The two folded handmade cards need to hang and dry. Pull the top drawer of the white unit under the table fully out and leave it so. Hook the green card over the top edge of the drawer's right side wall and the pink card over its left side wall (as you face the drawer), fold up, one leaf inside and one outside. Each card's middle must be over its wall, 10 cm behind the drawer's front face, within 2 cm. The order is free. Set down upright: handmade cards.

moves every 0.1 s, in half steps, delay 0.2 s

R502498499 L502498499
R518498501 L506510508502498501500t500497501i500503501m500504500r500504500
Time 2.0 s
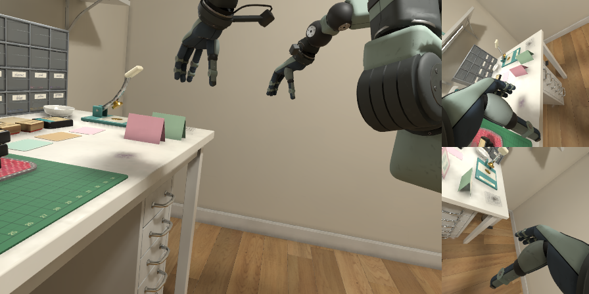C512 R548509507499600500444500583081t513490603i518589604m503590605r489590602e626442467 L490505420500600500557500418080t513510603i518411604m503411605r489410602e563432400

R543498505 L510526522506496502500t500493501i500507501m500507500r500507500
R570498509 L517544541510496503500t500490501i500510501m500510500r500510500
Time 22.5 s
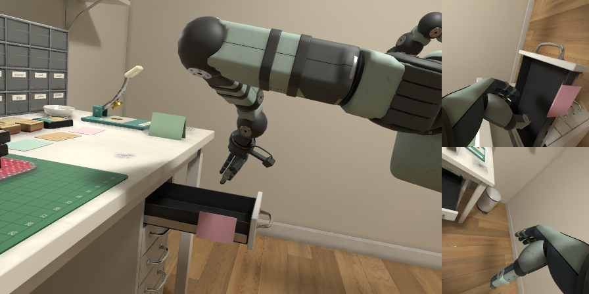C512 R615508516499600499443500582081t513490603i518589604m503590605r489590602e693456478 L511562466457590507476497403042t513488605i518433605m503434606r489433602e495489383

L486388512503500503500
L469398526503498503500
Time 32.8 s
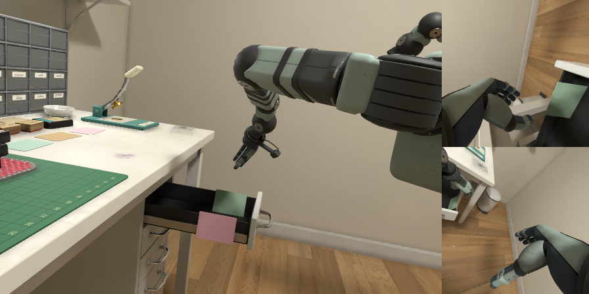C512 R615508516499600499443500582081t513490603i518589604m503590605r489590602e693456478 L522570515452587510475497403042t513488604i518434606m503433605r490433603e518496427

hold
hold
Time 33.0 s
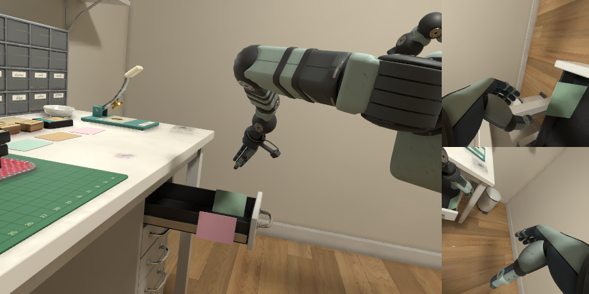C512 R615508516499600499443500582081t513490603i518589604m503590605r489590602e693456478 L522570515452587510475497403042t513488604i518434606m503433605r490433603e518496427

done
